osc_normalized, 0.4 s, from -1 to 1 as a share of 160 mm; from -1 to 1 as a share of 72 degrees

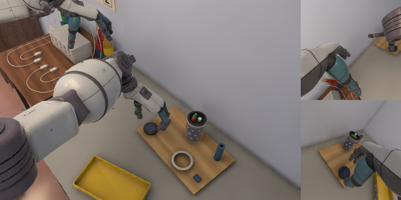R 812 -312 79, -1 1 -100, 64 -77 -1, 68, tips 21 13 153, 33 101 155, 9 102 154. L 693 -26 276, 0 0 -100, -100 0 0, 119, tips 21 14 152, 30 -130 154, 6 -130 154. Camera 588 -840 809, 26 62 -74, 92 -39 0

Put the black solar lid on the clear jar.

[0.010, 0.004, -0.090, 0.007, -0.003, -0.007, -0.09, 0.000, -0.001, 0.000, 0.006, 0.000, 0.000, 0.006, -0.003, 0.000, 0.000, 0.000, 0.000, 0.000, 0.000, 0.000, -1.00, 0.000, 0.000, 0.000, 0.000, 0.000, 0.000, 0.000, 0.000, 0.000]
